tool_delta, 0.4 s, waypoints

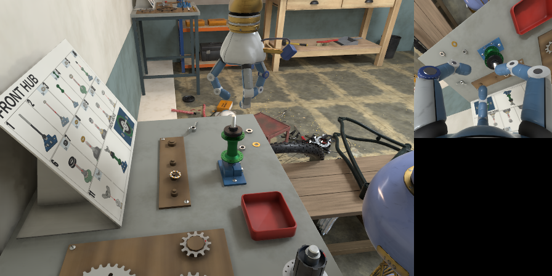R 70 275 592, 1 100 0, -81 1 -59, 47, tips 0 -31 133, 27 16 133, -27 16 133. Base. Camera 451, -1 53 85, 100 1 0

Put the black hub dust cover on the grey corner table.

R512527557499500500499t500500500i500500500m500500500 B500500500
